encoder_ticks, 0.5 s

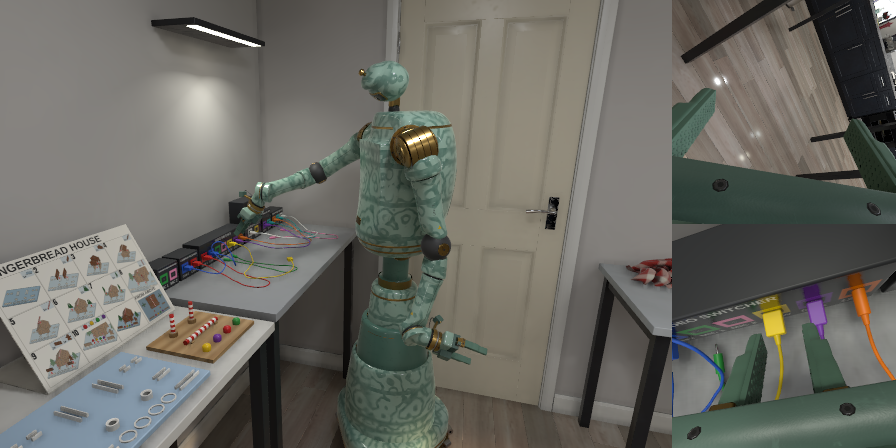R joints 50 41 -64 85 50 -82 -80, 575 -317 955, 51 -23 -82, -48 -88 -5, 32. L joints -18 -2 9 40 8 -107 73, -166 320 691, -90 31 -32, -2 69 72, 110. Torso joints 460. Base. Camera 481 1393 1437, -17 -95 -26, -98 18 1
2611,2512,1323,3013,2617,1117,1133,32,1845,2028,2155,2502,2136,833,2877,110,460,0,0,2048

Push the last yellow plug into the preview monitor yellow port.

2619,2564,1308,3230,2975,699,1649,32,1850,2030,2153,2491,2135,839,2877,110,461,0,0,2048
